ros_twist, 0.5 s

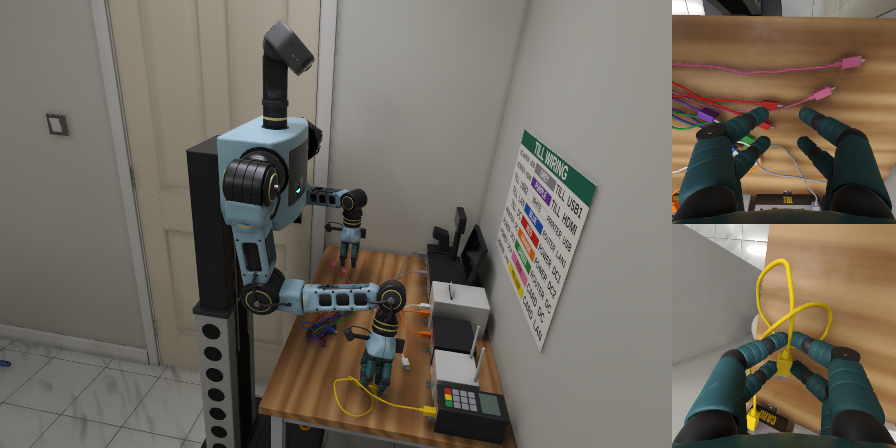R 370 -273 55, -10 -33 -94, -20 93 -31, 0, tips 19 -3 128, 19 12 130, -19 13 130, -19 -15 130. L 244 234 98, 0 0 -100, 0 100 0, 31, tips 18 23 131, 19 -24 131, -19 -23 131, -19 23 131. Base. Camera 364 -1015 798, -13 90 -41, 98 17 6

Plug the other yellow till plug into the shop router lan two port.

right_twist: {linear: {x: 0.139, y: 0.090, z: -0.023}, angular: {x: 0.44, y: -0.49, z: 0.05}}
right_gripper: {position: 0.000}
right_thumb: {thumb_x: 0.000, thumb_y: 0.000, thumb_z: 0.000}
right_index: {index_x: 0.000, index_y: 0.000, index_z: 0.000}
right_middle: {middle_x: 0.000, middle_y: 0.000, middle_z: 0.000}
right_ring: {ring_x: 0.000, ring_y: 0.000, ring_z: 0.000}
left_twist: {linear: {x: 0.000, y: 0.000, z: 0.000}, angular: {x: 0.00, y: 0.00, z: 0.00}}
left_gripper: {position: 0.030}
left_thumb: {thumb_x: 0.000, thumb_y: 0.000, thumb_z: 0.000}
left_index: {index_x: 0.000, index_y: 0.000, index_z: 0.000}
left_middle: {middle_x: 0.000, middle_y: 0.000, middle_z: 0.000}
left_ring: {ring_x: 0.000, ring_y: 0.000, ring_z: 0.000}
cmd_vel: {linear: {x: 0.000, y: 0.000}, angular: {z: 0.000}}
